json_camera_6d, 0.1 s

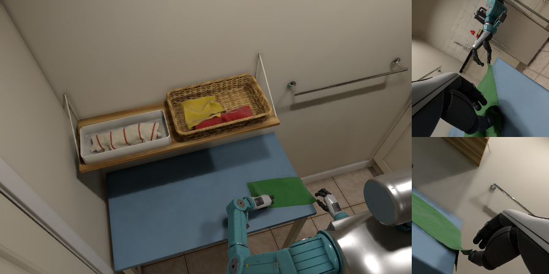R 534 291 1470, -23 -5 97, -12 -99 -8, 15, tips 15 32 124, 21 61 125, 4 62 125. L 277 314 1455, 26 26 93, -90 42 13, 22, tips 15 -28 125, 21 -65 125, 4 -65 125. Base. Camera 1386, -3 -61 -79
{"right": {"position": [0.534, 0.291, 1.470], "rotation": [-0.965, 0.135, -0.227, -0.121, -0.990, -0.077], "gripper": 0.015, "thumb": [0.015, 0.032, 0.124], "index": [0.021, 0.061, 0.125], "middle": [0.004, 0.062, 0.125]}, "left": {"position": [0.277, 0.314, 1.455], "rotation": [0.361, 0.869, -0.340, -0.896, 0.424, 0.132], "gripper": 0.022, "thumb": [0.015, -0.028, 0.125], "index": [0.021, -0.065, 0.125], "middle": [0.004, -0.065, 0.125]}, "base": [0.000, 0.000, 0.000]}

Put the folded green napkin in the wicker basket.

{"right": {"position": [0.543, 0.289, 1.468], "rotation": [-0.964, 0.136, -0.227, -0.121, -0.990, -0.077], "gripper": 0.015, "thumb": [0.015, 0.032, 0.124], "index": [0.021, 0.061, 0.125], "middle": [0.004, 0.062, 0.125]}, "left": {"position": [0.275, 0.309, 1.447], "rotation": [0.387, 0.843, -0.372, -0.878, 0.460, 0.129], "gripper": 0.024, "thumb": [0.016, -0.028, 0.124], "index": [0.021, -0.066, 0.125], "middle": [0.004, -0.067, 0.125]}, "base": [0.000, 0.000, 0.000]}
